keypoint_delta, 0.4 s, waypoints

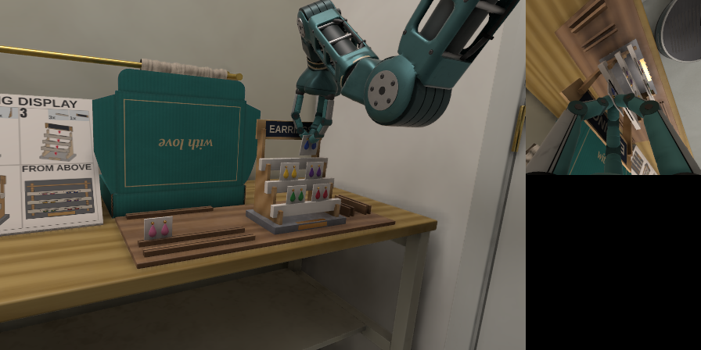R 113 49 781, -6 99 14, -48 10 -87, 1, tips 0 -8 152, 9 5 153, -8 4 152. Base. Camera 254, 1 19 98, 100 -6 0

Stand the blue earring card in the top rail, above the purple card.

R500502500498502495503501503t500505498i491497496m504498498 B500500500
